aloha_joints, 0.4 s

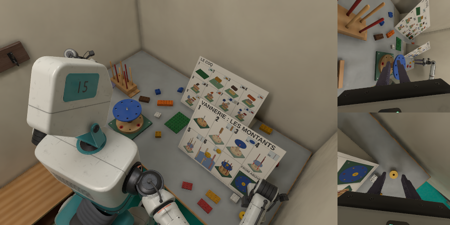R joints 92 121 -86 111 91 -95 61, 198 -590 827, 0 0 -100, -95 -32 0, 56. L joints 46 48 -9 88 -70 104 -144, 471 247 960, 4 -83 -55, 2 -55 84, 24. Torso joints 237. Base. Camera -184 -427 1812, 57 28 -77, 45 -89 0
[0.799, 0.832, -0.149, 1.529, -1.224, 1.819, -2.517, 0.18, 1.605, 2.112, -1.510, 1.933, 1.587, -1.660, 1.071, 0.44, 0.237, 0.000, 0.000, 0.000]

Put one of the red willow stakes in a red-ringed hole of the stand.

[1.367, 0.766, -0.690, 1.379, -1.576, 1.861, -2.410, 0.18, 1.605, 2.112, -1.509, 1.931, 1.588, -1.661, 1.069, 0.44, 0.237, 0.000, 0.000, 0.000]
